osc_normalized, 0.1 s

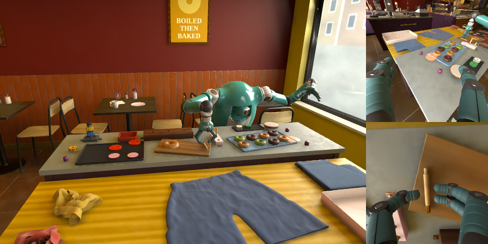R 593 -418 902, 1 1 -100, -2 -100 -1, 25, tips 0 -21 129, 12 20 130, -12 20 130. L 341 435 1089, 72 -61 -32, -64 -77 1, 126, tips 0 75 145, 12 -74 147, -12 -74 147. Base. Camera 1901 -804 1514, -93 17 -33, 19 98 0

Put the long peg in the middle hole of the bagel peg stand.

[0.013, -0.002, -0.025, 0.000, 0.000, 0.000, 0.61, 0.000, 0.000, 0.000, 0.000, 0.000, 0.000, 0.000, 0.000, 0.000, 0.000, 0.000, 0.000, 0.000, 0.000, 0.000, -1.00, 0.000, 0.000, 0.000, 0.000, 0.000, 0.000, 0.000, 0.000, 0.000, 0.000, 0.000, 0.000]
